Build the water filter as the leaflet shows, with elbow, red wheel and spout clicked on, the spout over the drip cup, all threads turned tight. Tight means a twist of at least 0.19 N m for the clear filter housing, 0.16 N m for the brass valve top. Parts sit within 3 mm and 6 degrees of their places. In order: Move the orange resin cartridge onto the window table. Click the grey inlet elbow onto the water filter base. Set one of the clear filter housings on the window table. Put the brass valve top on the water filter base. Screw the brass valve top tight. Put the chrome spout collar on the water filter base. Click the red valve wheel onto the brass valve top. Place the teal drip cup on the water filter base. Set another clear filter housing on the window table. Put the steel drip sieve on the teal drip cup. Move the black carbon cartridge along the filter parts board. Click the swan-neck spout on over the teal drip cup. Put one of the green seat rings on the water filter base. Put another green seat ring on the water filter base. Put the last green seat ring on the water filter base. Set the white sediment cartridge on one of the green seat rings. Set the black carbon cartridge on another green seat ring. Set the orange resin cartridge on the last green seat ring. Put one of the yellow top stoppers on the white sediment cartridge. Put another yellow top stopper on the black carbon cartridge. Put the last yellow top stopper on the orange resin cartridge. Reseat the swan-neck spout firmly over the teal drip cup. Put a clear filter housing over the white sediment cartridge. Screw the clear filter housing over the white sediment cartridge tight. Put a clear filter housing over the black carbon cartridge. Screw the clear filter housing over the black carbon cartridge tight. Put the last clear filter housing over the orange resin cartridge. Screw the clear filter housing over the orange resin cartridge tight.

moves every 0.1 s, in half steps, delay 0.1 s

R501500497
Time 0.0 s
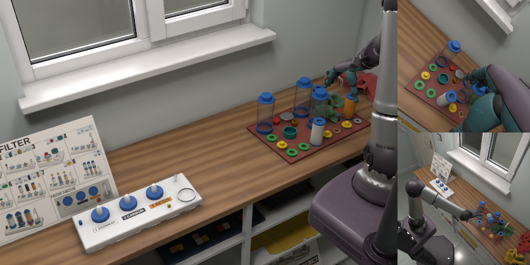C538 R608689542500600500442500581096t515488623i521606624m504606625r487607622l472604602e602580460

B503503498
B510512494
B520523489
B529532485
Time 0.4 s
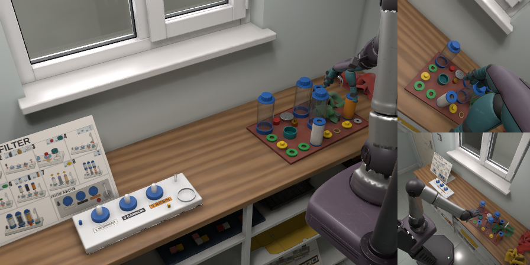C538 R605689543500600500443500582096t515488623i521606624m504606625r487607622l472604602e596580461

B536539481
R497500502 B540543479
B540543479
B536540480
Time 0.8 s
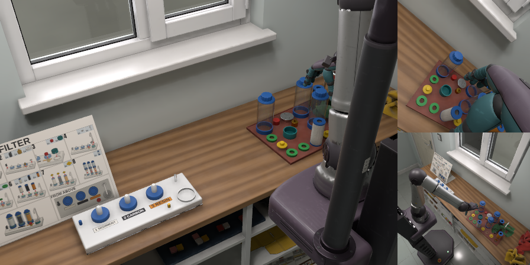C538 R589689546500600500447500585096t515488623i521606624m504606625r487607622l472604602e580580464

B530534483
B522525487
B513513493
hold
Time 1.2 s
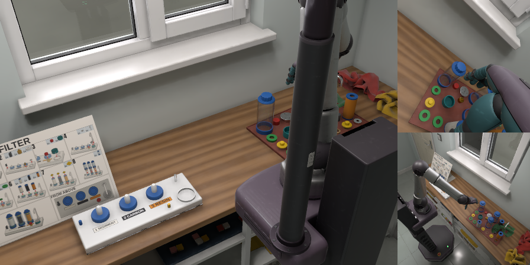C538 R575689549500600500452500588096t515488623i521606624m504606625r487607622l472604602e561580468

hold
hold
hold
hold
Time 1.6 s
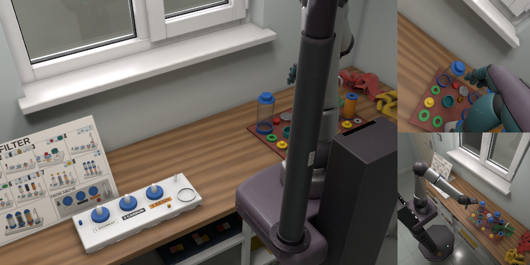C538 R577689549500600500452500588096t515488623i521606624m504606625r487607622l472604602e561580468

hold
hold
hold
R501502497
R501512497e500512500
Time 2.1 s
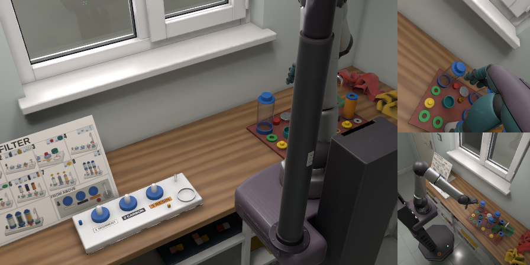C538 R577689549500600500452500588096t515488623i521606624m504606625r487607622l472604602e561580468

R501526497e500528500
R502542499e500544500
R500556500e500552504
R500562500e502556508
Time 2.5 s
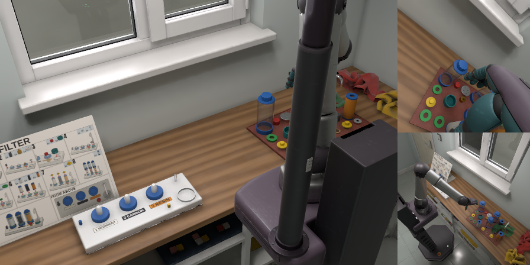C538 R577695549500600500452500588096t515488623i521606624m504606625r487607622l472604602e561586469

R499562498e501554506
R501556497e502552503
R501548497e500550500
R501546497e499550498
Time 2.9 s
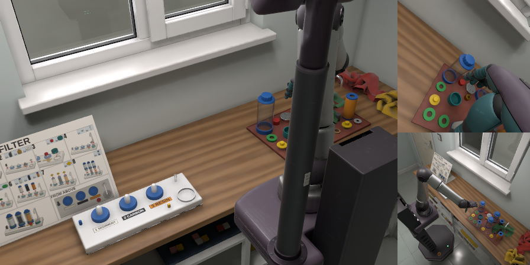C538 R577706549500600500452500588096t515488623i521606624m504606625r487607622l472604602e562595470

R501548497e499550498
R502548499e499550498
R502550499e500552500
R500550500e500552500
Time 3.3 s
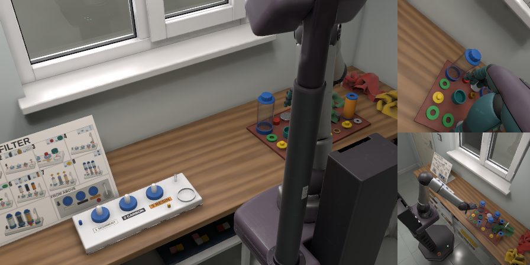C538 R577713549500600500452500588096t515488623i521606624m504606625r487607622l472604602e561602470

R499546498e500550496
R499534498e499546489
R501518497
hold
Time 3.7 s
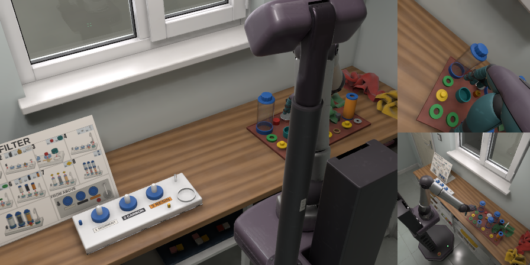C538 R576720549500600500452500588096t515488623i521606624m504606625r487607622l472604602e561610469

hold
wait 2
Ri501500500r500492501l500499501
Ri502500500m501500500r500462496l502480507
Rm502500500r502437471l505448498
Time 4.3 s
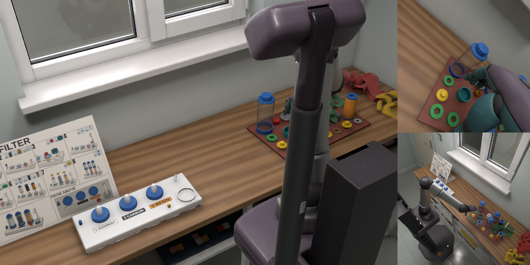C538 R576721549500600500452500588096t515488623i521606624m504606625r487605622l472604602e561612468

Ri502500500m502500500r502446450l507437471
Rr502473451l505458452
Rr501495472
Rl500500482
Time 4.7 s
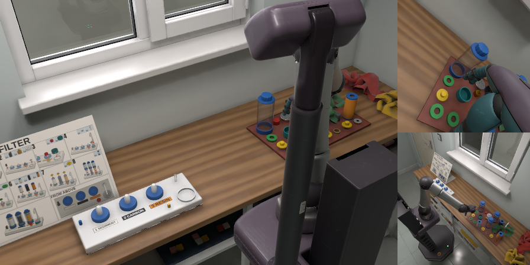C538 R576721549500600500452500588096t515488623i524605624m506606625r489540572l479538570e561612468

hold
R508498507500502500500t500511501i500485501m500488500r500500498l501500498
R522492520500506500500t500512501r500500499
R544486537500512500500t500513501i500487500m500488500
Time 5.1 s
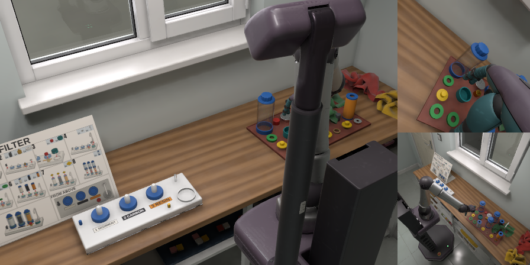C538 R577721550500600500452500588090t515493624i524597626m506600625r490540566l479539560e561612469

R565480555500518500500t500512500i500490500m500488500
R582476569500522500500t500511500i500495500m500489500
R593472581500526500500t500505500i500495500m500495500
R600472584500528500500i500499500
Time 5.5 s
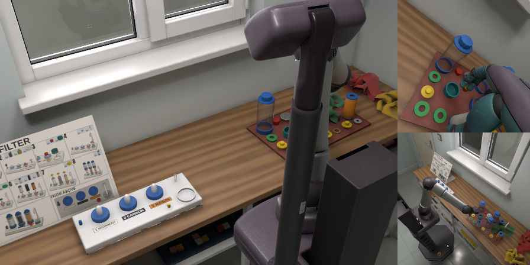C538 R586718558500600500460500592064t515507624i524585626m506587625r490540566l479539560e563614475

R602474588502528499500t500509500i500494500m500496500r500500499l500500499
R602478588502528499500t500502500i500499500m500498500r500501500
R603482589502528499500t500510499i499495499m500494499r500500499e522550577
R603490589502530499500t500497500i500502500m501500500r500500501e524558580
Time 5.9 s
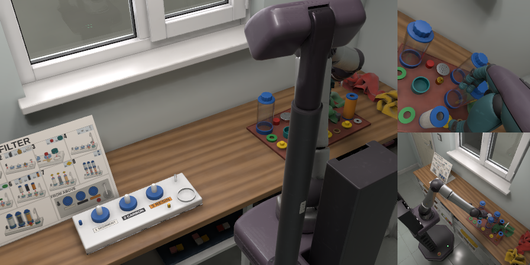C538 R605713575500600499478501597054t515513625i524581625m506583625r490540566l479539559e567622490

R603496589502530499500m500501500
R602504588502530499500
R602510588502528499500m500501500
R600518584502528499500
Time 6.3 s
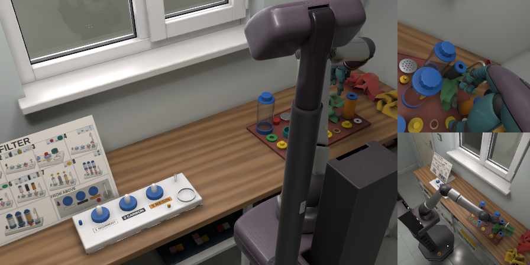C538 R621713589500600499493501600057t515511625i524583626m506583625r490540566l479539559e571631501

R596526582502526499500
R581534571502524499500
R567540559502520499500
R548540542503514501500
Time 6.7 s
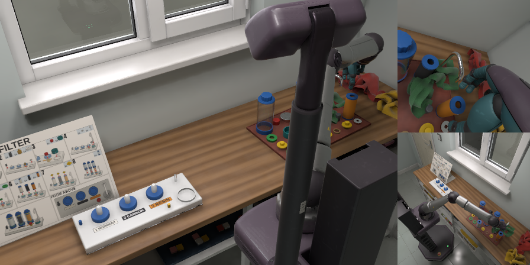C538 R637717604500600499508501600058t515510625i524583626m506583625r490540567l479539559e581647512

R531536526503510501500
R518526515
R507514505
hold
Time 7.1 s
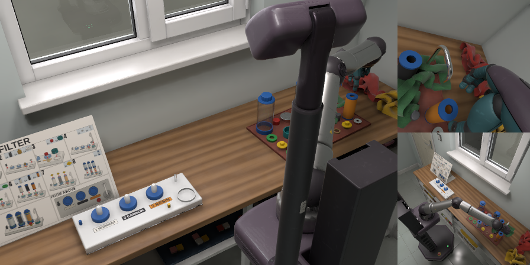C538 R644723610499600500515501599058t515510625i524583626m506583625r490540567l479539559e586657517

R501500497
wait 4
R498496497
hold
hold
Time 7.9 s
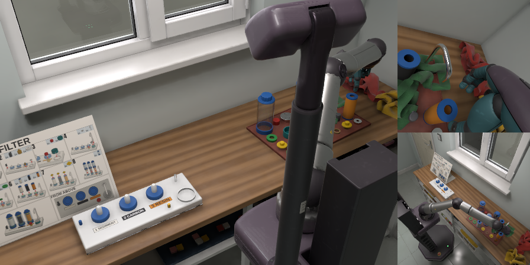C538 R645724611499600500516500599058t515510625i524583626m506583625r490540567l479539559e587658517

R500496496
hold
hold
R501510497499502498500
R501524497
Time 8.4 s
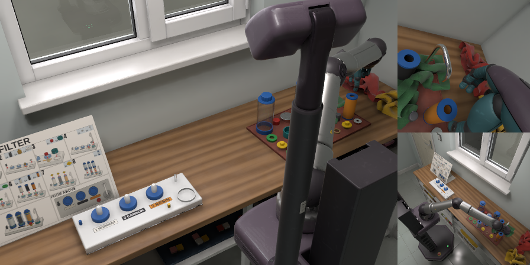C538 R645724610500600500516500599058t515510625i524583626m506583625r490540567l479539559e587658517

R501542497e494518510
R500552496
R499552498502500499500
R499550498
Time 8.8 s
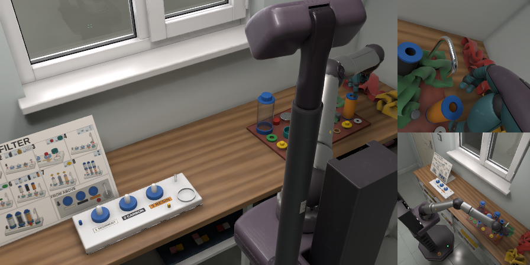C538 R645731610500600500517500599058t515510625i524583626m506583625r490540567l479539559e586660518

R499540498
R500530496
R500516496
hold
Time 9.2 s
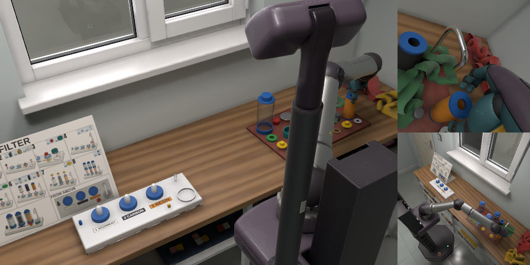C538 R645739610500600500516500599058t515510625i524583626m506583625r490540567l479539559e587662519

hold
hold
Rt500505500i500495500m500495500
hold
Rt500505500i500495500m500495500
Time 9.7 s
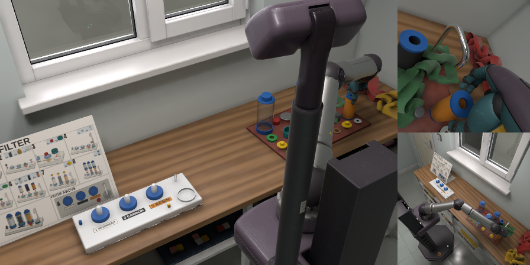C538 R645739610500600500517500599051t515514625i524579626m506580625r490540567l479539559e587662519

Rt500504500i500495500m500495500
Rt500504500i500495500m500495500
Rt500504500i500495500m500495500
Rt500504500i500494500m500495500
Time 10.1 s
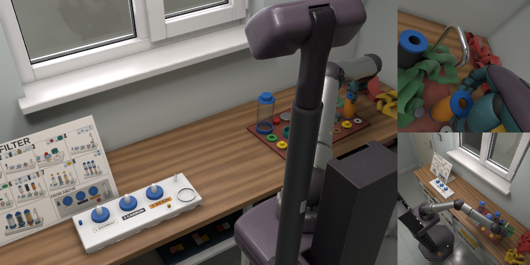C538 R645739610500600500517500599041t515517625i524574626m506574625r490540567l479539559e587662519

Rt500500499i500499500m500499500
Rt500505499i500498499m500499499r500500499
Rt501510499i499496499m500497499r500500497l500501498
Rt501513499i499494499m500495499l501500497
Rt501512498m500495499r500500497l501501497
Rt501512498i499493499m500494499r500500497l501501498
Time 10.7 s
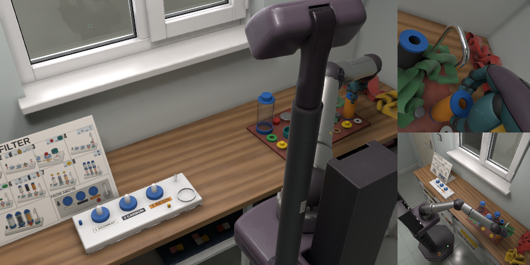C538 R645739610500600500517500599040t515519624i524573625m506573625r490540564l479539557e587662519

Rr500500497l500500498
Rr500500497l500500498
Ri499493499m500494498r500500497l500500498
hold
